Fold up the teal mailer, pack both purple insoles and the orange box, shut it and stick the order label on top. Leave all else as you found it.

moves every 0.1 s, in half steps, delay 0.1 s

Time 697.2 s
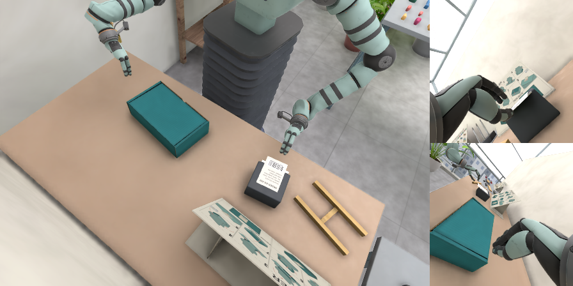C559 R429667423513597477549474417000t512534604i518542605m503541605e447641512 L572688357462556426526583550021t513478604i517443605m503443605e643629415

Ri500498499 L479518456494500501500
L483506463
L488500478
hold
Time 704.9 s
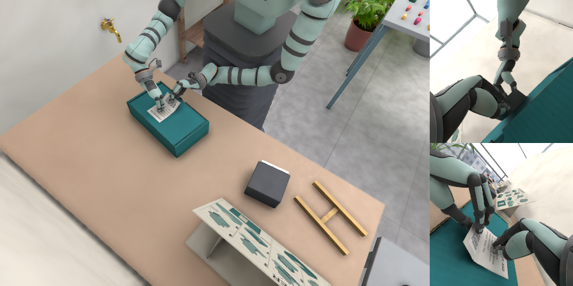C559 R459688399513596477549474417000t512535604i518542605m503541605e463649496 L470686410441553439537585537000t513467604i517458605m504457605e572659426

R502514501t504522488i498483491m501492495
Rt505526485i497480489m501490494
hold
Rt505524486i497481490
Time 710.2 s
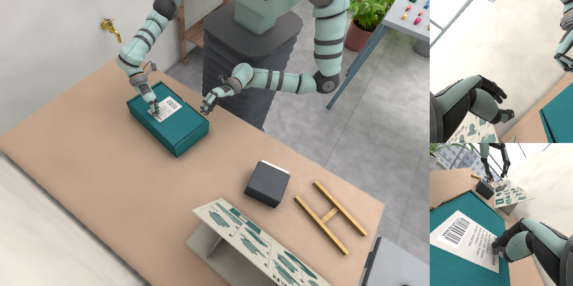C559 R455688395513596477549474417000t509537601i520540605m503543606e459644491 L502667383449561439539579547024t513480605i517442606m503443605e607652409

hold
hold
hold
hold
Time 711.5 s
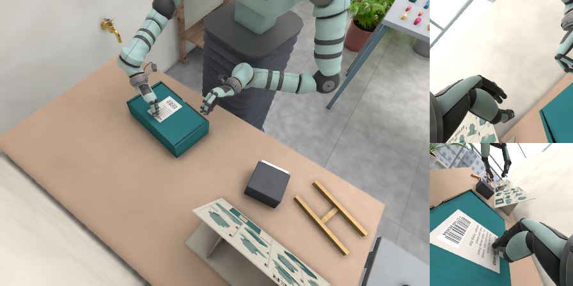C559 R455689395513596477549473417000t509537601i518539605m503543605e458644491 L502668382449561439539579547024t513480605i517442606m503443605e607652409

R488432526t499471503i503530504m498530504 L510486483509504494500t500513500i500487500m500486500
R475428551t500456500i500543501m499540501 L512480483508504492500t500517500i500483500m500483500
R463446577t502463498i499535498m501537497 L514480482508504492500t500518500i500482500m500482500
R456460589t503476497i497524496 L514482482508504492500t500518499i500483499m500482500
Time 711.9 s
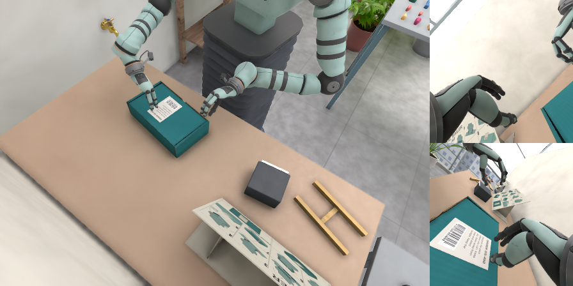C559 R453679399513597477549474417027t509520605i521557608m501561610e453643498 L503666380451566443543575550043t513488605i518433606m503432605e610650406

R453466594m502510497 L512482483510504491500t500514498m500486500
R453468594 L512480483510504491500i500493498
R452468592t501499500 L514480480508504492500e512474466
R452468592 L514480480508504492500
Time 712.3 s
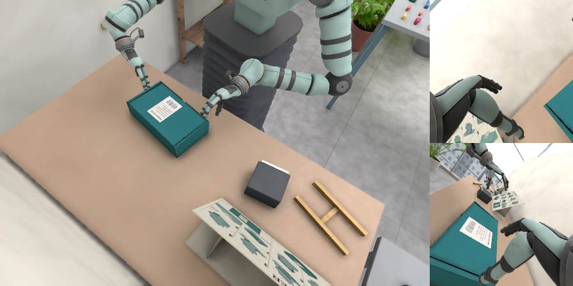C559 R443670418512597477549474417081t511489602i518586605m503589606e446641517 L506662376454573450550568554080t513508604i518414605m503412606e613645401

R455470587 L512482483508504492500
R474482556t501500501e493488541 L508490490
L501498498502500500500
R499500502
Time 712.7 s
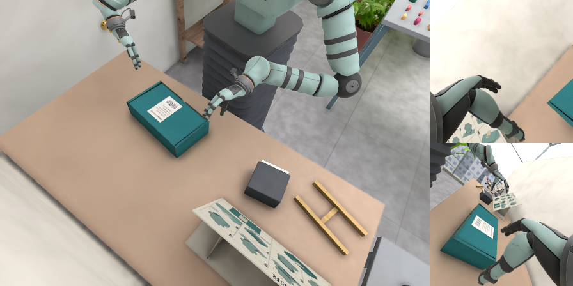C559 R433663437513596477549474417081t512489603i518587605m503590606e443636530 L509657372457579456555562556080t513510603i518411604m503410606e615641395

hold
L502500500
hold
hold
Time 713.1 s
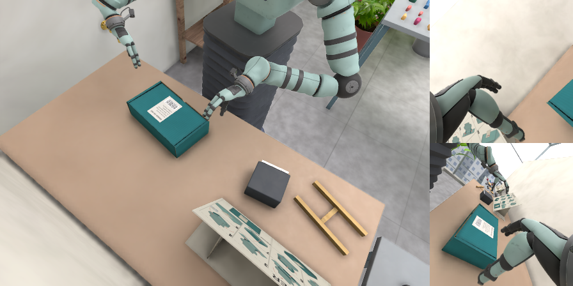C559 R433663437513597477549474417081t513489603i518587605m503590606e443637530 L509658372457579456555562556080t513510603i518411604m503410606e615641395

hold
hold
hold
hold
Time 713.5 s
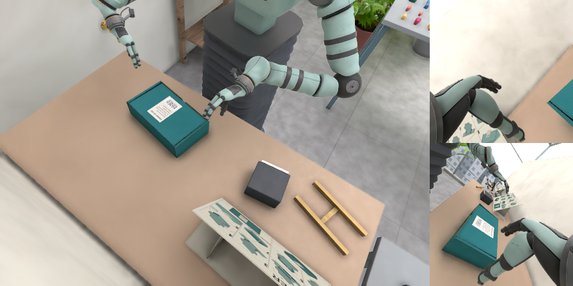C559 R433663437513597477549474417081t513489603i518587605m503590606e443637530 L509657372457579456555562556080t513510603i518411604m503410606e615641395

hold
hold
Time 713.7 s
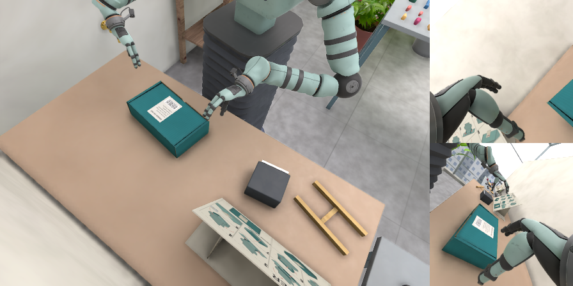C559 R433663437513597477549474417081t513489603i518587605m503590606e443637530 L509657372457579456555562556080t513510603i518411604m503410606e615641395

hold
hold
hold
hold
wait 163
done
